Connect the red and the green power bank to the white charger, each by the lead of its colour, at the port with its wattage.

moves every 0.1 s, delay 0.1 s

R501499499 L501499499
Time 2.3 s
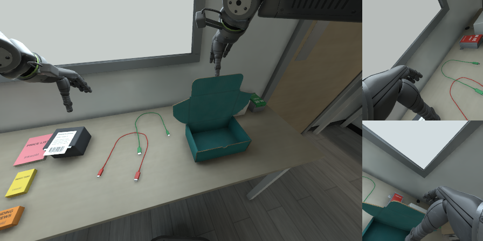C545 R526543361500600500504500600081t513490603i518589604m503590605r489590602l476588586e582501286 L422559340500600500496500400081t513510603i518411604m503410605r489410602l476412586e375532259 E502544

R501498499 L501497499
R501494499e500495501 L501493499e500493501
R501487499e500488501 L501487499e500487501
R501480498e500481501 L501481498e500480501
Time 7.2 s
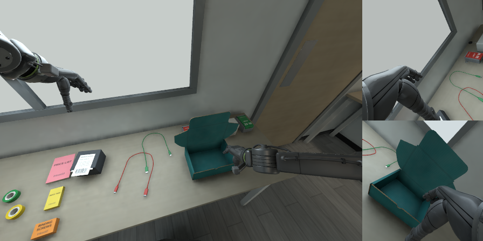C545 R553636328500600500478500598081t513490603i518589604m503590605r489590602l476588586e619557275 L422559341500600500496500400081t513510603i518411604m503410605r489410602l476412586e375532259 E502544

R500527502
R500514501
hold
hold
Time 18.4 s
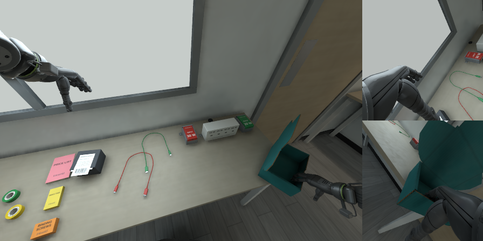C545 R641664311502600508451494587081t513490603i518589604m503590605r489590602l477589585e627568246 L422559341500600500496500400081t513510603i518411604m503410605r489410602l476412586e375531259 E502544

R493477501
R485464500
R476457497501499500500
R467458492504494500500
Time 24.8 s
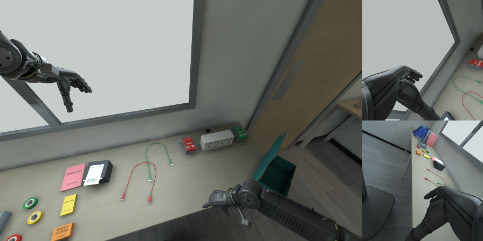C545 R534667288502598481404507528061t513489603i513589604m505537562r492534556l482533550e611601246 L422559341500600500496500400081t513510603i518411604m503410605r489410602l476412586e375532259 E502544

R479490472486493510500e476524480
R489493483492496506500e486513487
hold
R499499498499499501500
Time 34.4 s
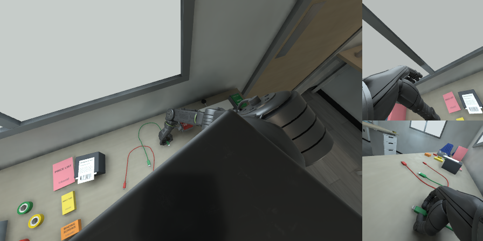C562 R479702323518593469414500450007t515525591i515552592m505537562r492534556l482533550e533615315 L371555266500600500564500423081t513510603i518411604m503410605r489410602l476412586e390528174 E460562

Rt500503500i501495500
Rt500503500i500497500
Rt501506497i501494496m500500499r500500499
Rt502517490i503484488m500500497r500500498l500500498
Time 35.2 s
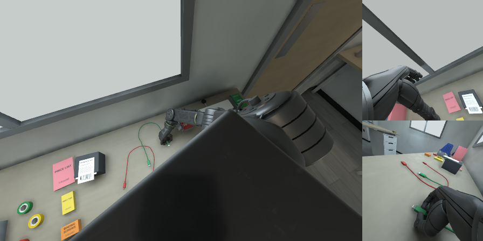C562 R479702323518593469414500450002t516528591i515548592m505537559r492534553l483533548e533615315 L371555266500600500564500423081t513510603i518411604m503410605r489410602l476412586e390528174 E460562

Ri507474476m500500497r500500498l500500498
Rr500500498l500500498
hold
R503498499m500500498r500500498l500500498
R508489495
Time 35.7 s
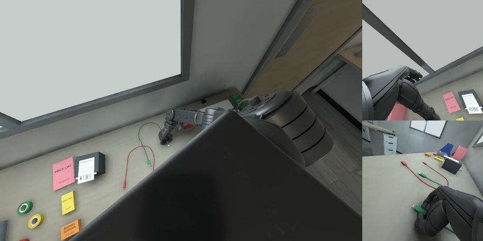C562 R479702323518593469414500450002t516528591i515549592m505537556r492534550l482533545e533615315 L371555266500600500564500423081t513510603i518411604m503410605r489410602l476412586e390528174 E460562

R517479490500502500500
R529468487500506501500m500501498r500501498l500501499
R538463486500511501500
R542466489499519501500
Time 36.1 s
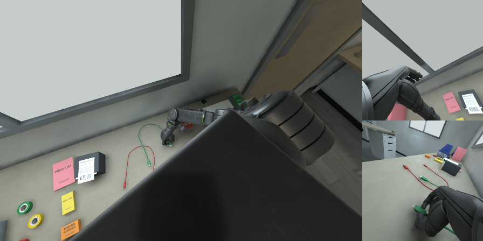C562 R484696320517593469412501452002t516528591i515549592m505537554r492534549l482533544e547614314 L371555266500600500564500423081t513510603i518411604m503410605r489410602l476412586e391528174 E460562

R541472494499526501500
R538479498499531501500
R536483501499532500500t503526478i507473475r499501499l500501499
R535486503499532501500
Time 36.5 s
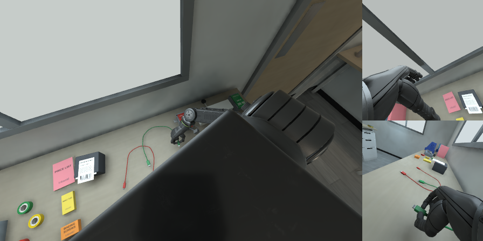C562 R497685317507594466402500479002t516528591i515549592m505538553r492534548l482534543e572608310 L370555266500600500564500423081t513510603i518411604m503410605r489410602l476412586e390528175 E460562

R534488505499532501500
R534490505499532501500
R534492506500532501500
R534494507500532500500
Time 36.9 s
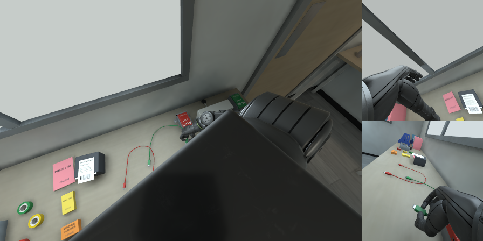C562 R509681319492593465402499519002t516529591i515549592m505538553r491535547l482535543e589598303 L370555267500600500564500423081t513510603i518411604m503410605r489410602l476412586e390528175 E460562

R533495508500532500500
R532495508500532501500
R532496508500532501500
R532497509500532501500
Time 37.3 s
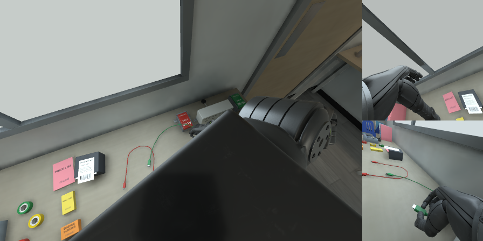C562 R520678322479593471417499556002t516529591i515549592m505538553r491535547l482535543e598590295 L370555267500600500564500423081t513510603i518411604m503410605r489410602l476412586e390528175 E460562

R533498510501532500500
R535499511501532500500
R536501511501532499500
R536501512500532499500
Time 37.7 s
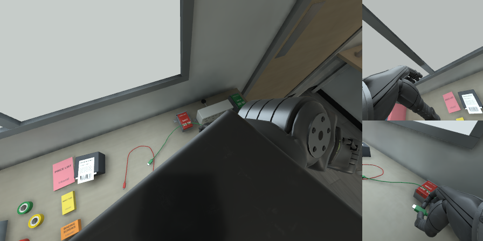C562 R531677326468593481445498584002t516529591i515549592m505538553r491535547l482535543e600591276 L370555267500600500564500423081t513510603i518411604m503410605r489410602l476412586e390528175 E460562

R535502513500532499500
R535503514500533500500
R535504515501533500500
R536504516500533500500
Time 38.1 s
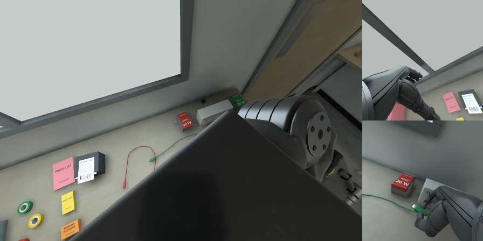C562 R544677332463593495482498598002t516529591i515549592m505538553r491535547l482535543e591598254 L370555267500600500564500423081t513510603i518411604m503410605r489410602l476412586e390528175 E460562

R537505517500532499500
R538506518500532499500
R538507519500532499500e449528495
R539508520500533500500e456525505
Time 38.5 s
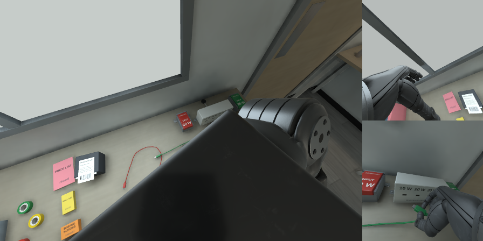C562 R558678339464593511522497598002t516529591i515549592m505538553r491535547l482535543e574607244 L370555267500600500564500423081t513510603i518411604m503410605r489410602l476412586e390528175 E460562

R540509523500533500500e464523515
R543510526500533500500e472522524
R545512529500532499500e479520532
R548513532499531499500e486518540
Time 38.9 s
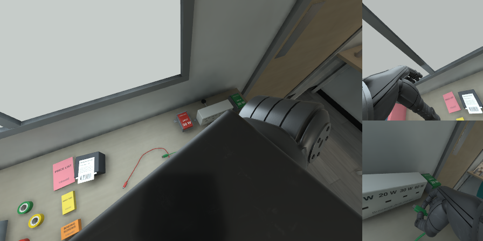C562 R573681347471593524558497581002t516529591i515549592m505538553r491535547l482535543e562615248 L370555267500600500564500423081t513510603i518411604m503410605r489410602l476412586e390528175 E460562

R550514534499529499500e486517549
R550514537500525500500e490514555
R548515537500520500500e496509558
R543514534499512500500
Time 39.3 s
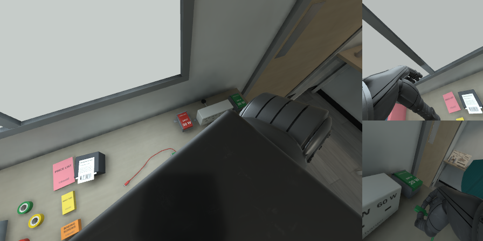C562 R591686359481593533583497556002t516529591i515549592m505538553r491535547l482535543e559621264 L370555267500600500564500423081t513510603i518411604m503410605r489410602l476412586e390528175 E460562

R536513529499506499500
R527510522t502526479i507473474r500501500
R518506516
R510503508
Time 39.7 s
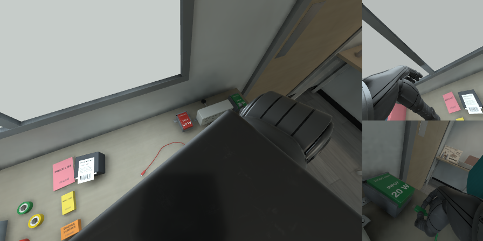C562 R605690370485593534589497546002t516529591i515549592m505538553r491535547l482535543e563620281 L370555267500600500564500423081t513510603i518411604m503410605r489410602l476412586e390528175 E460562

R504501503
hold
hold
hold
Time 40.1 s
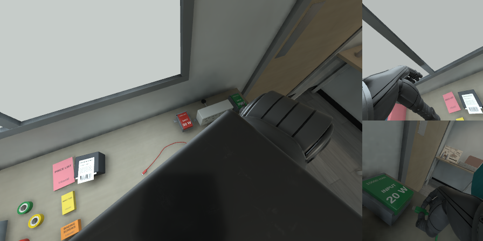C562 R608691373486593534589497546002t513529591i515549593m505538553r491536547l482535543e565619285 L370555267500600500564500423081t513510603i518411604m503410605r489410602l476412586e390528175 E460562

hold
hold
R500500499
hold
R500500499
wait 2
R499500501500502500500
R499499502500505500500
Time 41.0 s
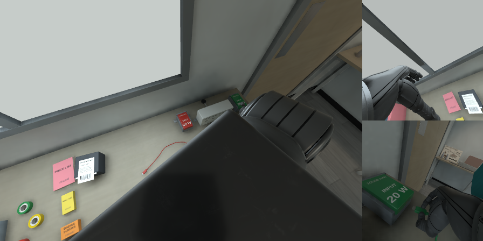C562 R608691372486593534589497546002t513529591i515549593m505538553r491536547l482535543e564619285 L370555267500600500564500423081t513510603i518411604m503410605r489410602l476412586e390528175 E460562

R498499503500509500500
R498498503500512500500
R497498503500512500500
R497499503500511500500
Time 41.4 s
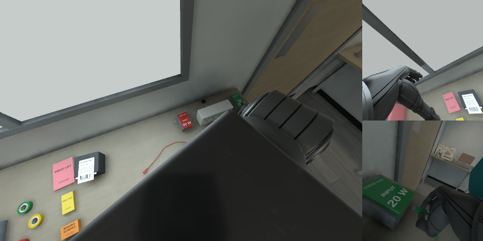C562 R607691374489593535593497536002t513529591i515550593m505538553r491536547l482535543e559621288 L370555267500600500564500423081t513510603i518411604m503410605r489410602l476412586e390528175 E460562

R498499503500508500500
R499500502500506500500
R500500501
hold
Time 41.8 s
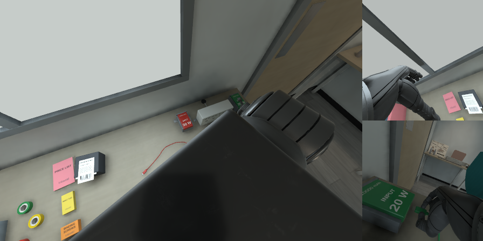C562 R606691375493593536596497526002t513529591i515550593m505538553r491536547l482535543e554622291 L370555267500600500564500423081t513510603i518411604m503410605r489410602l476412586e390528175 E460562

Rt505525480i507472473
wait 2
R500499501
R500499502
R499500503
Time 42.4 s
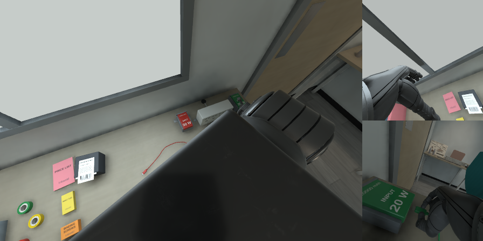C562 R606691375493593536597497526002t513529591i515549593m505538553r491536547l482535543e553622292 L370555267500600500564500423081t513510603i518411604m503410605r489410602l476412586e390528175 E460562

R499500504500501500500
R498499505500504500500
R498499505500507500500
R497500506500509500500
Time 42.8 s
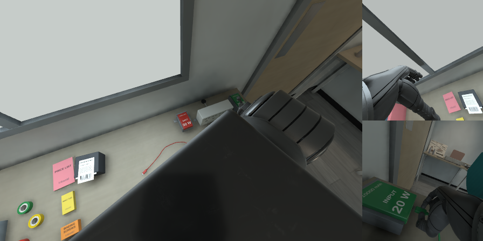C562 R606691377494593536597497524002t513529590i515550593m505538553r491536547l482535543e552621294 L370555267500600500564500423081t513510603i518411604m503410605r489410602l476412586e390528175 E460562

R497500506500509500500
hold
hold
Rt509524482
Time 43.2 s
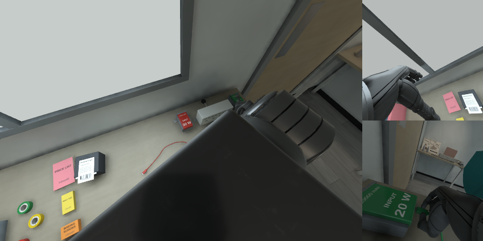C562 R605690378497593537599497514001t510530590i515550593m505538553r491536547l482535543e549621299 L370555267500600500564500423081t513510603i518411604m503410605r489410602l476412586e390528175 E460562

hold
hold
hold
hold
R499501504500501500500
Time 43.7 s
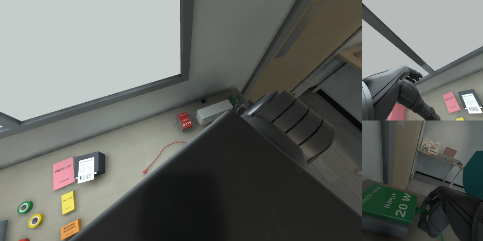C562 R605690378498593537599497514001t510530590i515550593m505538553r491536547l482535543e548621299 L370555267500600500564500423081t513510603i518411604m503410605r489410602l476412586e390528175 E460562

hold
R499501505501502500500
R499501506
hold
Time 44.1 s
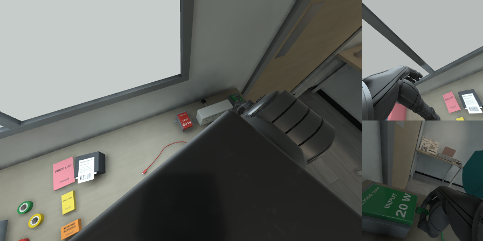C562 R605691379498593537599497512001t510530590i515550593m505538553r491536547l482535543e548621300 L370555267500600500564500423081t513510603i518411604m503410605r489410602l476412586e390528176 E460562

hold
hold
Rt510525482i508472473
hold
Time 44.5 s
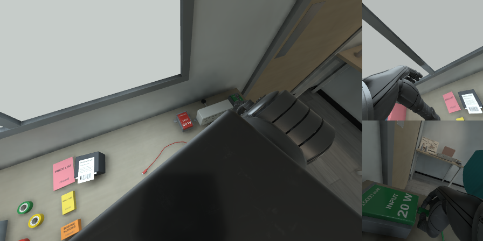C562 R605691379499593537599497512001t510530590i515550593m505538553r491536547l482535543e548621300 L370555267500600500564500423081t513510603i518411604m503410605r489410602l476412586e390528175 E460562

hold
R499500503500502500500
hold
R499500504500495500500
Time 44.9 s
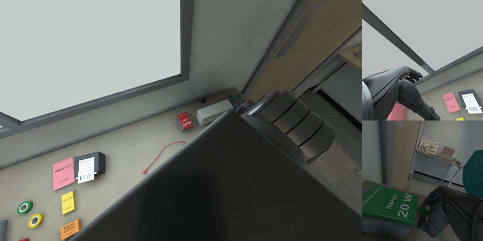C562 R605691379499593537599497510001t510530590i515550593m505538553r491536547l482535543e548621301 L370555267500600500564500423081t513510603i518411604m503410605r489410602l476412586e390528175 E460562

R500500504500489500500
R500500504500496500500
R499499504500506500500
R499499504500502500500
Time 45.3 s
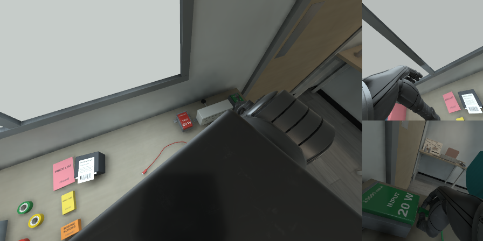C562 R604691379497593537599497516002t512529590i515550593m505538553r491536547l482535543e549621299 L370555267500600500564500423081t513510603i518411604m503410605r489410602l476412586e390528175 E460562

R499499504500493500500
R500500505500497500500
R499500504500507500500
R499499504500506499500
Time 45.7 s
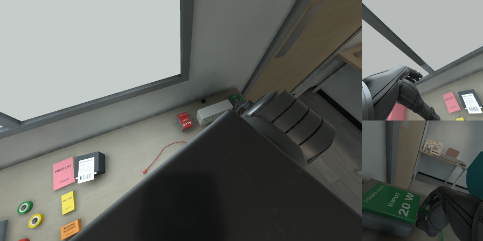C562 R604691380497593537599497516002t513529590i515550593m505538553r491536547l482535543e549621300 L370555267500600500564500423081t513510603i518411604m503410605r489410602l476412586e390528175 E460562

R499499504500499499500
hold
hold
hold
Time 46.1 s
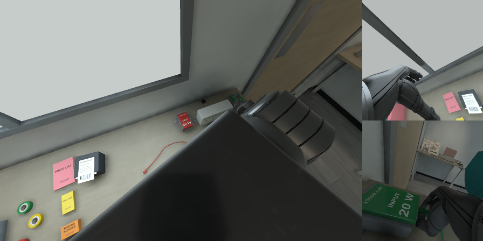C562 R604691380498593537599496515002t513530590i515550593m505538553r491536547l482535543e548620301 L370555267500600500564500423081t513510603i518411604m503410605r489410602l476412586e390528175 E460562

hold
hold
R500500503500496500500t505514493i504483489
R500500502500493500500t500499500i500499500
R500500502500493500500i500501500
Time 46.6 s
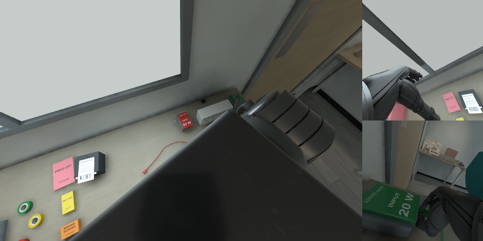C562 R604691380497593537598496517002t514529591i515549593m505538553r491536547l482535543e548621300 L370555267500600500564500423081t513510603i518411604m503410605r489410602l476412586e390528175 E460562

R501500501t500498500i500502500
R502500497500496501500t500498500i500503500
R504500492499494501500t500497500i499503500
R505500489499491502500t500496500i499504500
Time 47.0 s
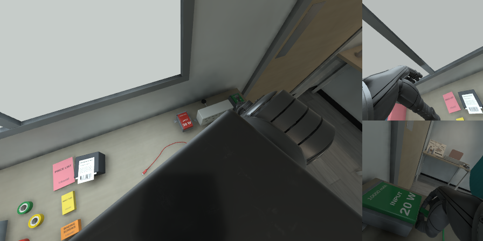C562 R605691379494593536597497523006t513527591i515552593m505538553r491536547l482535543e550621298 L370555267500600500564500423081t513510603i518411604m503410605r489410602l476412586e390527174 E460562

R505501488499490502500t501497500i500502499m500499503r500499502l500499502
R504500488499490502500t501499500m500499506r500497503l501498503
R504501489498491501500i500499499m500498506r500499504l501498505
R503501492499494501500m500500505r500499503l500499503
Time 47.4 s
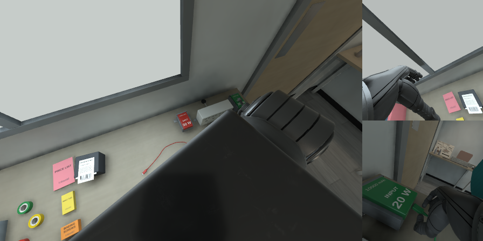C562 R606691375488593534594499535009t514524590i515555592m505537557r491534549l482534545e556621292 L370555267500600500564500423081t513510603i518411604m503410605r489410602l476412586e390528175 E460562

Rt500501500m500500504r500501504l500500502
Rl500500501
Rm500500502r500501503l501500501
Rr500500502l500500501
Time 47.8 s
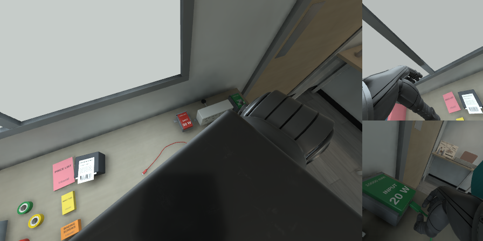C562 R606692374486594533592500538008t514525591i515554592m505536561r491535554l482533548e559621289 L370555267500600500564500423081t513510603i518411604m503410605r489410602l476412586e390528175 E460562

Rl500500501
Rl500500501
Rt500502500i500497500r500499501l501500502
R500500499t501504500i501495500
R499501498i501495500
Rt500503500i500495500
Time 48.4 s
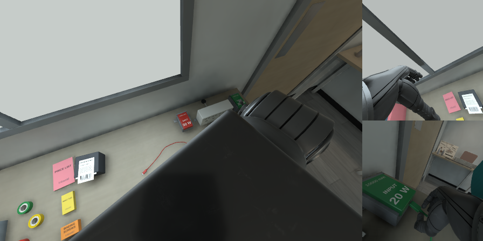C562 R606692373486594533592500538004t515527591i515551592m505536562r492534556l482533550e559621289 L370555267500600500564500423081t513510603i518411604m503410605r489410602l476412586e390528175 E460562

R500500499i501495500
R503499501t500502500i501495500
R505499502t500498499i500499499
R504499504t501509495i502490494m500500499r500500499l500500499
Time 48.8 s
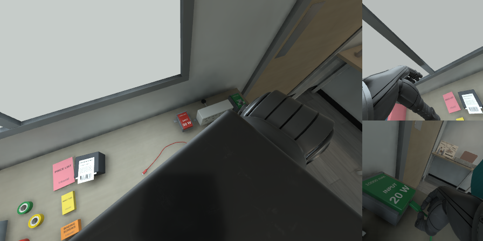C562 R606692373486594533592500538000t515529591i516547593m505536562r492534556l482533550e558621289 L370555267500600500564500423081t513510603i518411604m503410605r489410602l476412586e390528175 E460562

R500500506t503519488i504482486m500500498r500500497l500500498
R498500507t504525482i506477480m500500497
R496499508t505525482i506477479m500500497l501500498
R496499508m500500497r500500498l501500498
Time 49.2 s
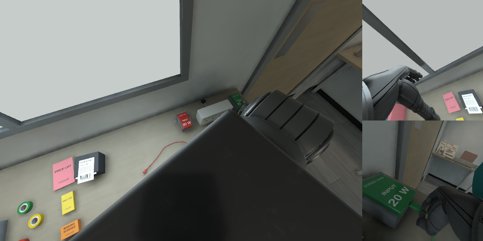C562 R606692375486594533592500538000t514533588i516544590m506536559r492534553l482533548e559620291 L370555267500600500564500423081t513510603i518411604m503410605r489410602l476412586e389528175 E460562

R495499507m500500497r500500498
R496499507i506476479r500500498l500500498
Rm500500497r500500498l500500498
hold
